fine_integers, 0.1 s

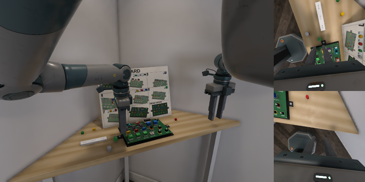R 444 -286 98, 0 0 -100, 1 -100 0, 40. L 554 139 63, 0 0 -100, 100 -9 0, 27. Base. Camera -30 287 449, 89 -33 -32, -35 -94 0
44404,-28609,9773,-31377,-159,28,3958,55384,13929,6289,23190,21160,10,2689,0,0,0

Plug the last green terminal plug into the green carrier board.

44401,-28630,9750,-31387,-158,33,3958,56206,17031,4979,23515,20826,11,2689,-1,-6,0
